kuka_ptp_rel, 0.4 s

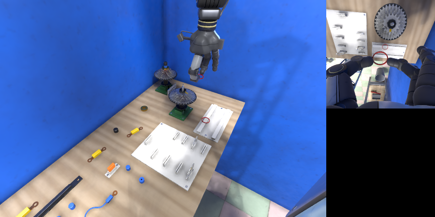R joints 7 49 -9 116 24 17 27, 604 -143 259, -1 0 -100, 44 -90 -1, 32, tips 0 -30 158, 30 99 174, 0 25 160, -30 100 173. Torso joints 859. Camera 184 282 597, 64 -39 -66, -53 -85 -1

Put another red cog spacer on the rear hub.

PTP_REL {A1 -0.56, A2 6.54, A3 1.05, A4 -12.50, A5 -6.48, A6 5.35, A7 -6.77}
GRIP(16.8)
